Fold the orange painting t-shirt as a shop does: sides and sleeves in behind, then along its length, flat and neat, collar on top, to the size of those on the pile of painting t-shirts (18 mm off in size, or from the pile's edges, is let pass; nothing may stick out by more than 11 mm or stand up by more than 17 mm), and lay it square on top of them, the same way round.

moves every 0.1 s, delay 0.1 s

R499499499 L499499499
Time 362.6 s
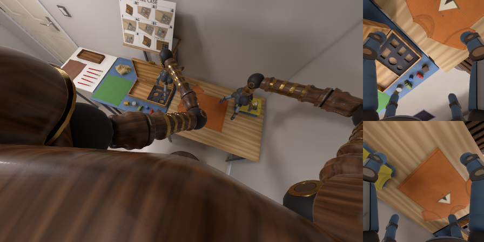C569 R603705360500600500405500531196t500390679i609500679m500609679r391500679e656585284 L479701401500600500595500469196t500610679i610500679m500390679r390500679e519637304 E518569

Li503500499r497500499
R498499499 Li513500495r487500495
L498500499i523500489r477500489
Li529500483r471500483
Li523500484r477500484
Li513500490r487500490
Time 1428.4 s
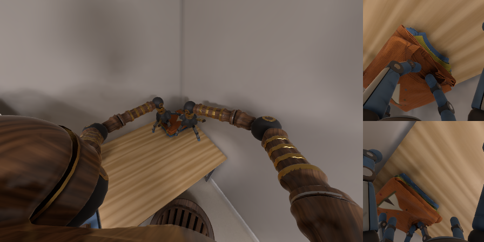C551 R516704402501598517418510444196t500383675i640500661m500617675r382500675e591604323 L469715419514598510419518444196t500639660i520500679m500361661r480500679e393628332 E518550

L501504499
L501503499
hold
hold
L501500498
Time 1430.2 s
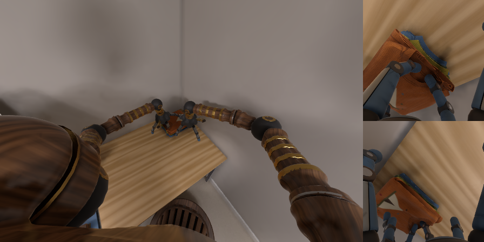C551 R516704402501598517418510444196t500383675i640500661m500617675r382500675e591604323 L467717418514598511419518445196t500639660i520499679m500361661r481498679e392628331 E518550

L497500496
L497499496
L497499497
L498499497
L499499497
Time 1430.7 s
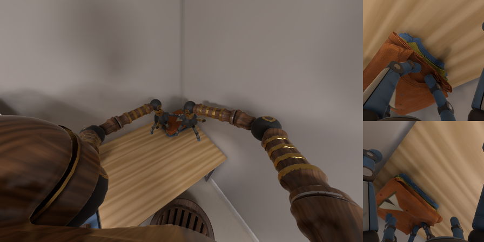C551 R516704402501598517418510444196t500383675i640500661m500617675r382500675e591604324 L466717417514598511419518444196t500639660i520499679m500361661r481498679e390629330 E518550

hold
L500499498
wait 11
L500497499
L500495498
L500492498
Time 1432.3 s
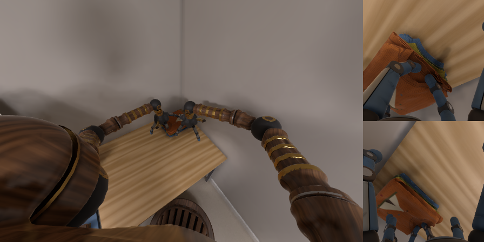C551 R516704402501598517418510444196t500383675i640500661m500617675r382500675e591604323 L465717416514598510419518444196t500639660i520500679m500361661r481499679e390629329 E518550

L500491498r499501500
L500490499
L500489499
L500488498
L500488498
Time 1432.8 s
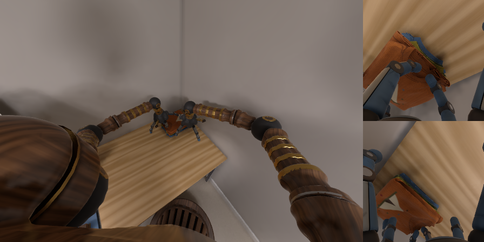C551 R516704402501598517418510444196t500383675i640500661m500617675r382500675e591604323 L465712416514598511419518444196t500639660i520500679m500361661r480500679e388627329 E518550

L500489498
L500489498
L501490498
L501491498
L501492498e501494506
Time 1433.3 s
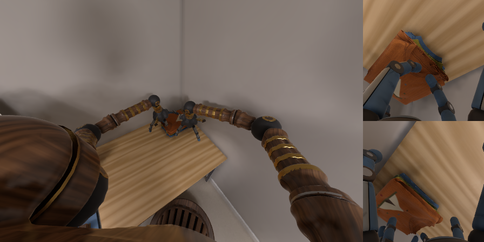C551 R516704402501598517418510444196t500383675i640500661m500617675r382500675e591604323 L465707416514598511419518445196t500639660i520500679m500361661r480500679e387625329 E518550

L501493498
hold
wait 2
Li505500500r495500500
hold
Li505500500r495500500
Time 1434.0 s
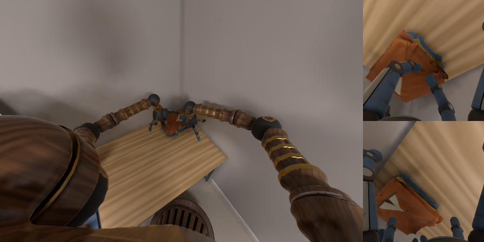C551 R516704402501598517418510444196t500383675i640500661m500617675r382500675e591604323 L465705415514598510419518444196t500639660i520500679m500361661r479500679e386624330 E518550

Li505500500r495500500
Li505500500r495500500
Li505500500r495500500
Li505500500r495500500
Li505500499r495500499
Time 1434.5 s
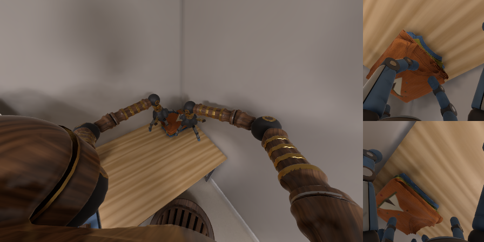C551 R516704402501598517418510444196t500383675i640500661m500617675r382500675e591604323 L465705415514598510419518444196t500639660i528500679m500361661r472500679e386624330 E518550

Li505500499r495500499
Li506500500r494500499
Li508500501r493500500
Li508500501r492500501
Li508500501r491500502
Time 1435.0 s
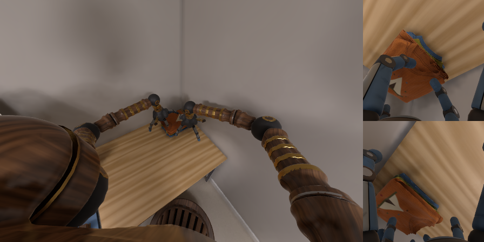C551 R516704402501598517418510444196t500383675i640500661m500617675r382500675e591604323 L465705415514598510419518444196t500639660i536500678m500361661r464500677e386624330 E518550

Li509500501r491500501
Li509500501r491500501
Li509500501r491500501
Li509500501r491500501
Li509500500r491500500
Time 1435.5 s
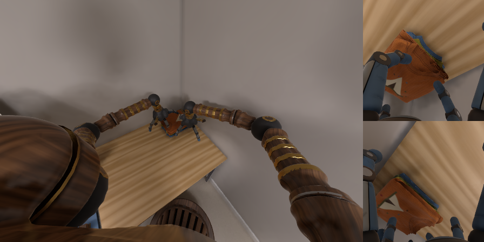C551 R516704402501598517418510444196t500383675i640500661m500617675r382500675e591604323 L465705415514598510419518444196t500639660i549500680m500361661r451500679e386624330 E518550

Li507500499m500508506r492500500
Li508500499m500510507r490500500
Li508500500m500512507r490500500
Li509500500m500512507r490500500
Li509500499m500512506r491500499
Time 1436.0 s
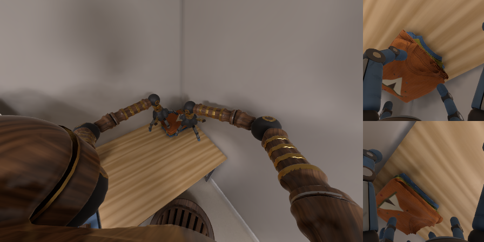C551 R516704402501598517418510444196t500383675i640500661m500617675r382500675e591604323 L465705415514598510419518444196t500639660i561500680m500370668r437500680e386624330 E518550

Li508500499m500512506r491500499
Lm500512505
Lm500513505
Lm500513504
Lm500513504
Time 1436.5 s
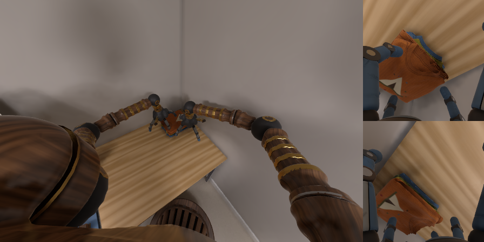C551 R516704402501598517418510444196t500383675i640500661m500617675r382500675e591604323 L465705415514598510419518444196t500639660i571500679m500389676r426500679e386624330 E518550

Lm500513503
Lm500513503
Lm500513502
R500499498 Lm500513502
R501499496 L503498500499500501500m500513501
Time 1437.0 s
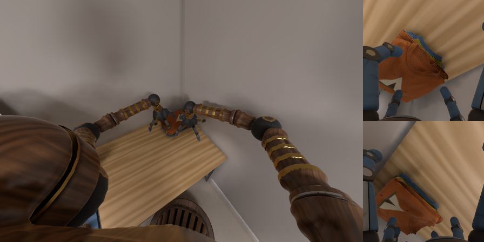C551 R516704402501598517418510444196t500383675i640500661m500617675r382500675e591604323 L465705415514598510419518444196t500639660i572500679m500409681r425500679e386624330 E518550

R501498494 L505498502m500513501
R501497493 L507498504m500513500
R501497491500500501500 L508498505500500501500m500513500
R501497490 L510498505499500502500m500513499
R500497489500499501500 L511498506499500502500m500513499
